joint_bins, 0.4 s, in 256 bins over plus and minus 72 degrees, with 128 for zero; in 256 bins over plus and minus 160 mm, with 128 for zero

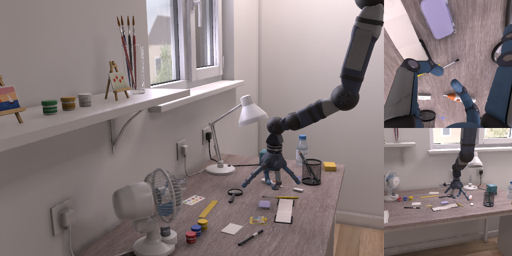R joints -59 5 66 2 -67 48, 174 276 43, 5 5 -100, 99 15 6, 25, tips 0 -23 133, 114 0 129, 0 19 133, -115 0 129. Torso joints 647. Base. Camera -1269 662 599, 98 -5 -20, -6 -100 -3

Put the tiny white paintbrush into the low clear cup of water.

130 132 123 125 123 157 22 128 132 126 127 128 129 128 122 125 129 128 129 128 128 128 128
